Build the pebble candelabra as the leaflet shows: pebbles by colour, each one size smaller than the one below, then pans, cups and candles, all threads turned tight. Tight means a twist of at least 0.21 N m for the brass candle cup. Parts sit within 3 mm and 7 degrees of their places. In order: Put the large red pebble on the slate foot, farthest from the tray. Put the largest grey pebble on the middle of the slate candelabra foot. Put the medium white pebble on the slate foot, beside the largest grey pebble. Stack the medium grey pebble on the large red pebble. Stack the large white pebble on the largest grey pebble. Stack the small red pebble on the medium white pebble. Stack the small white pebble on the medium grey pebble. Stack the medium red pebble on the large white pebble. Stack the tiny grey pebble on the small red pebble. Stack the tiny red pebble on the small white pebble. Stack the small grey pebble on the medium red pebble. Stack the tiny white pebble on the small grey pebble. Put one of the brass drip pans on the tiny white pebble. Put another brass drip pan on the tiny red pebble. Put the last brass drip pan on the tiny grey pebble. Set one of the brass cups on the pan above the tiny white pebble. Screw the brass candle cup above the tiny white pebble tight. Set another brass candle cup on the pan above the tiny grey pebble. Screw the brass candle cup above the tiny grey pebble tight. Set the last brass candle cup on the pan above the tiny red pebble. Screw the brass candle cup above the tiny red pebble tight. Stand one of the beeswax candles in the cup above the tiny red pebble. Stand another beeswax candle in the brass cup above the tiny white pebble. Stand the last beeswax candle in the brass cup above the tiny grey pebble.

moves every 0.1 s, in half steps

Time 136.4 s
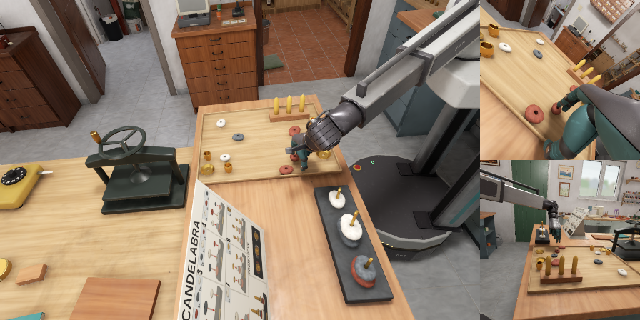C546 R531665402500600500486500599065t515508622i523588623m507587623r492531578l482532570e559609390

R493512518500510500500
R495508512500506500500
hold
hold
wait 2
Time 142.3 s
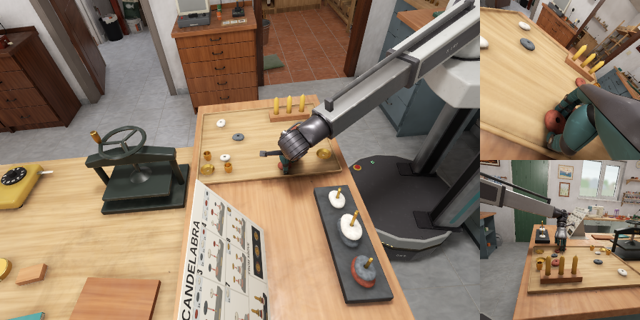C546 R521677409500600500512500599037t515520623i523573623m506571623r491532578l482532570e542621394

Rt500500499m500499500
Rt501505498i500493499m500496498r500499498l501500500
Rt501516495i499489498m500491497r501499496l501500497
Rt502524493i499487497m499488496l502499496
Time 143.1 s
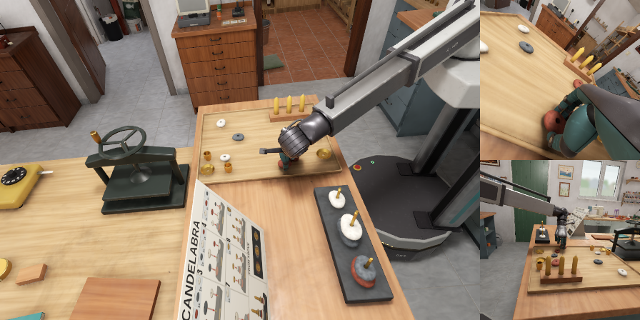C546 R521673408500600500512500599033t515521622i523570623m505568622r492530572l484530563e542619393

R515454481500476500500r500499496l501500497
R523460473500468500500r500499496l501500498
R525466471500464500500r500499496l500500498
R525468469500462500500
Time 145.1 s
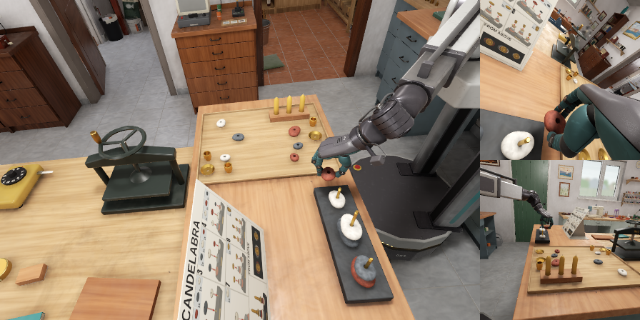C546 R548651373500600500405500531033t515521622i523569623m506568622r492529564l483531556e591598386

R523498469498462500500
R523500471498464500500
R523500471500466500500
R519498475500470500500
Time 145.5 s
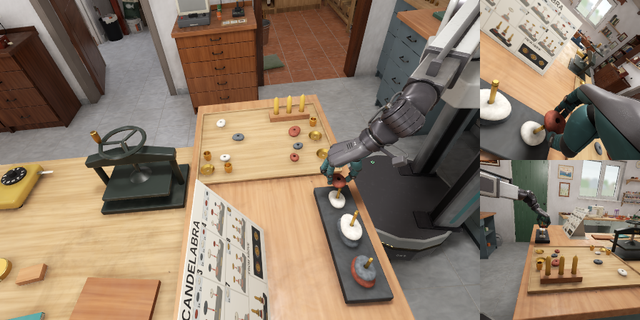C546 R553651367500600501400500505033t515521622i523569623m506568622r492529564l483531556e597598387

R513498483498478498500
R506502492498486498500
R502508498
R500508500
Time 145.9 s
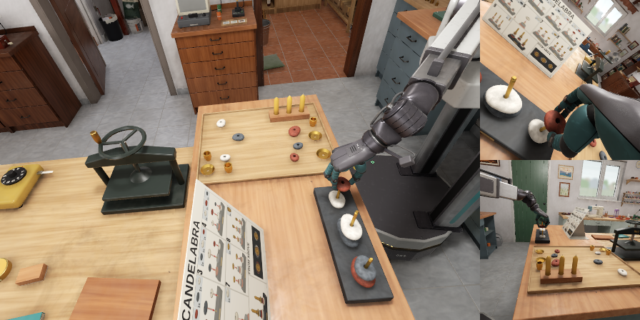C546 R554652364500600500400500496033t515521622i523569623m506568622r492529564l483531556e598598388

hold
hold
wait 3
R498504504
R498508506
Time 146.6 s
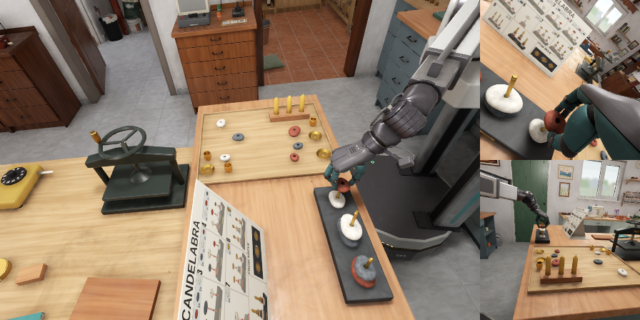C546 R554652364501600500400501497033t515521622i523569623m506568622r492529564l483531556e598599388

R498510506
R498508504
R496508504
R496508504
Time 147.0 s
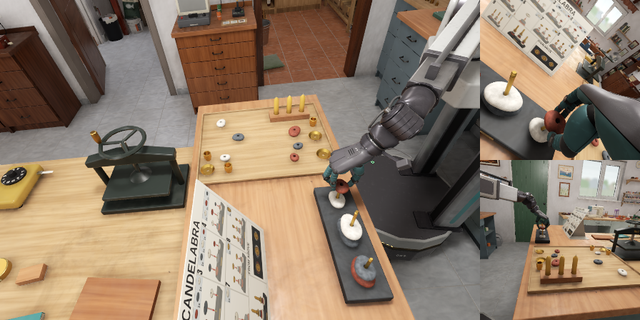C546 R554655365500600500400500497033t515521622i523569623m506568622r492529564l483531556e598601388

R498506504
hold
hold
R498500502
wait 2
R500504502
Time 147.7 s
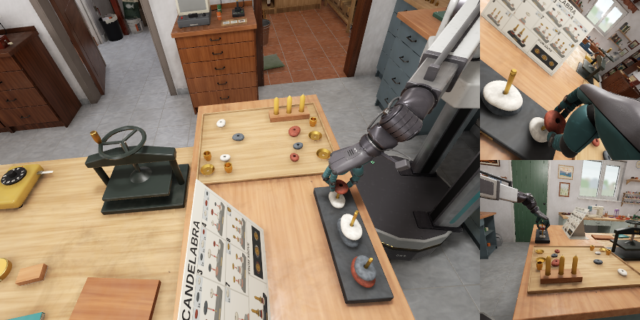C546 R554656365500600500400500497033t515521622i523569623m506568622r492529564l483531556e598601388

R500506502
R498504502
hold
hold
hold
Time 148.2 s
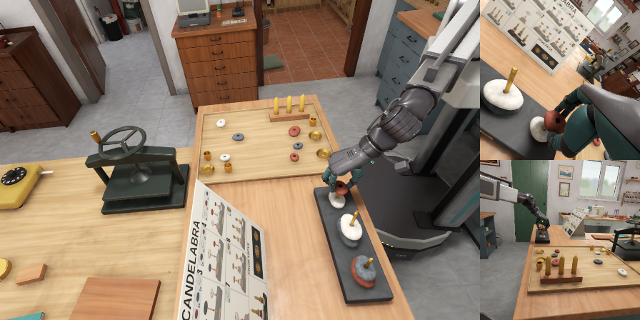C546 R554657365501600500400501497033t515521622i523569623m506568622r492529564l483531556e598602388

R500516502
R500532502
R498536502
R498532502
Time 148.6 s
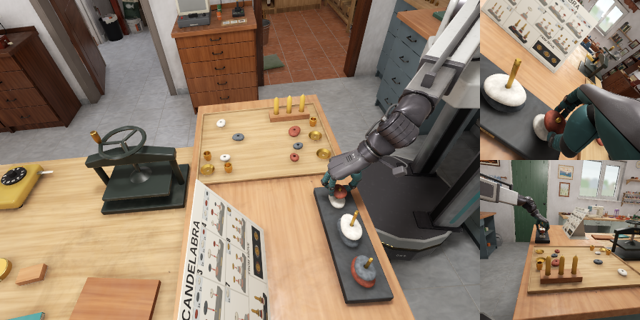C546 R554662365500600500400500497033t515521622i523569623m506568622r492529564l483531556e598607388

R500526502
R500516502
hold
R498502502t503525492i498484496r500500498
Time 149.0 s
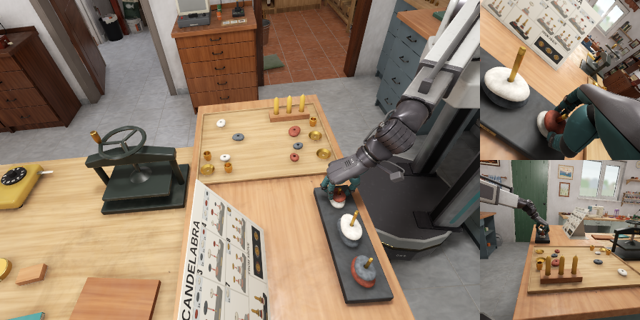C546 R554666365500600500400500497033t515521622i523570623m506568622r492529564l483531556e598610388

hold
hold
Rt502520495i499488498m500491497r500500499
R498496502t501507499i500496499m500497499r499500500
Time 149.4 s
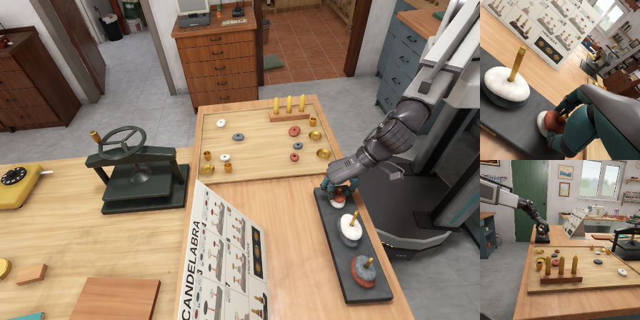C546 R554666365500600500400500497033t515520622i523569623m506568622r492528564l483531556e598610388

Rt500499500i500501500m500501500r500500501
R500492502
R500474502m500501500
R498450504t500500499i500501500m500501500r500500499
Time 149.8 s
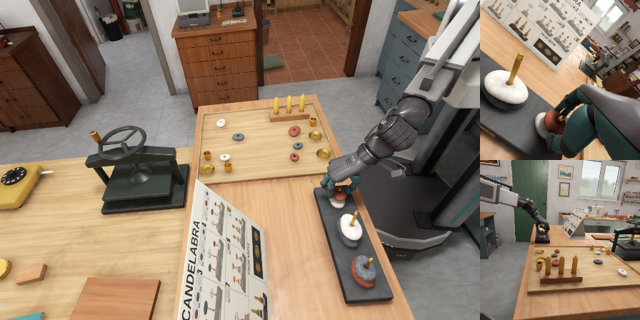C546 R554662365501600500400501497037t515518622i524571623m506570623r492528565l483531556e598608388

R496424506t500497500i500503500m500503500r499500500
R489414514t500494500i500509500m500508500r500500503l500500502
R470436539500502500500t500492500i500510499m500511500r500499505l500500508
R449472568t500495500i500508500m500509500r500502508l500500510
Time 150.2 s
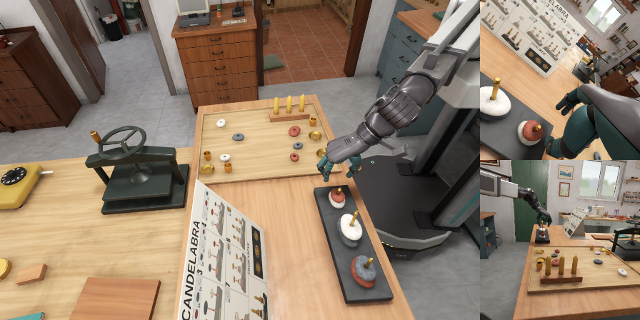C546 R550648371500600500400500498053t515512622i524580623m506579623r492528569l483531561e596595391

R436498583500504500500t500499500r499501506l500500505
R434510585i500501500m500502500l500500505
R434514587500504500500r499501503l500500504
R434514587500504502500r500501503l500500504
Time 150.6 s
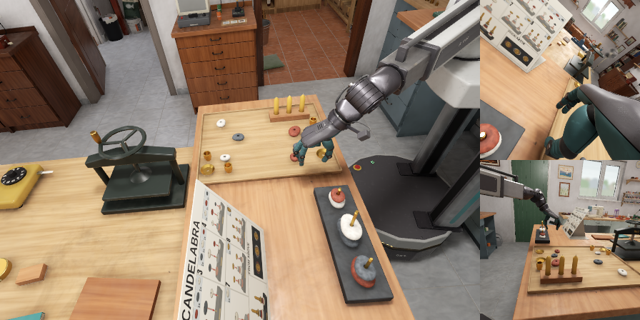C546 R536650388501600500400501500055t515512622i524582623m506582623r491530576l482531567e585596405

R434514587500504502500r500501502
R434514587502504502500r500501502l500501502
R434514587502504500500r500501501
R436514585500504500500l500501502
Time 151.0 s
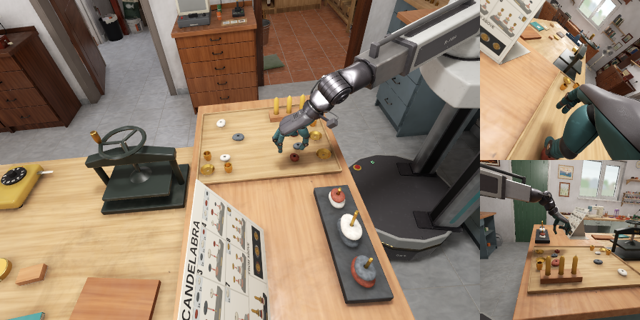C546 R522653407501600500400501502055t515512622i524582623m506582623r491531578l482532569e573599419

R436514585500506502500
R436514587
R434514587502504500500
R434514585500504500500
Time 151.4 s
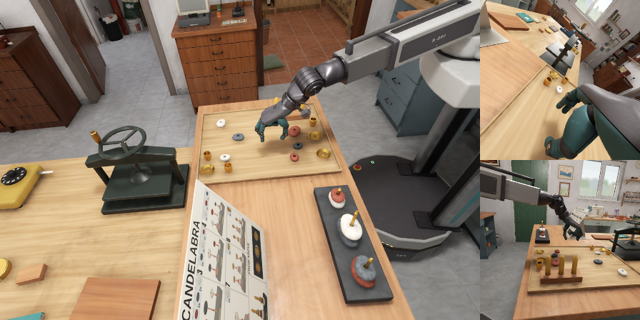C546 R509656424501600500400501505055t515512622i524582623m506582623r491531579l482532570e561602433

R436514585500504502500
R436514587500504502500
R436514587502504500500
R434514587502506500500
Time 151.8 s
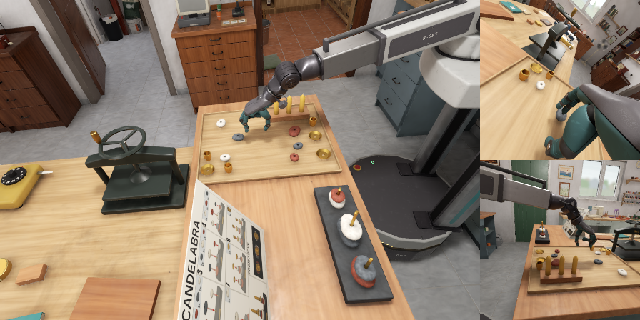C546 R495659443501600500400501508055t515512622i524582623m506582623r491531579l482532570e548604447

R436514585
R436514585500504502500
R436514585500504502500
R436514587500504502500
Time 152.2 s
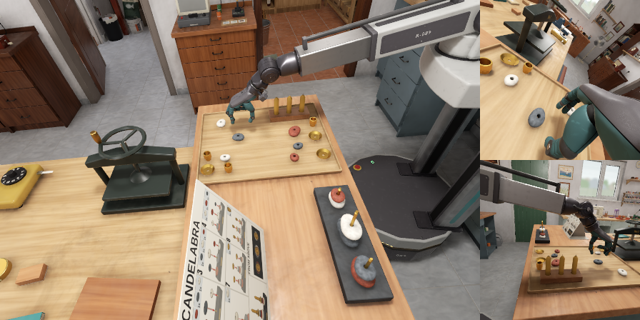C546 R481662460500600500401500511055t515512622i524582623m506582623r491531579l482532570e535607462

R436512585500504500500
R436512585500504500500
R438512583502504502500
R444512578502504502500
